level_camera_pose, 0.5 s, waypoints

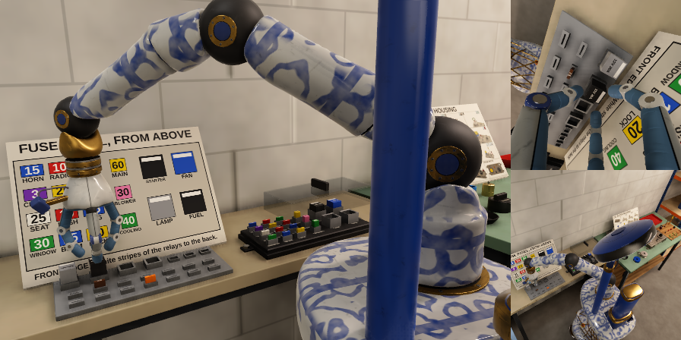R -314 305 692, 0 100 0, -47 0 88, 42, tips 0 -29 147, 25 14 147, -25 14 146. Base. Camera 376, -1 22 97, 100 3 0
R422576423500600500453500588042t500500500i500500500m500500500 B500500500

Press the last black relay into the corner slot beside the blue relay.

R422581423500600500453500588014t500511500i493496500m505497500
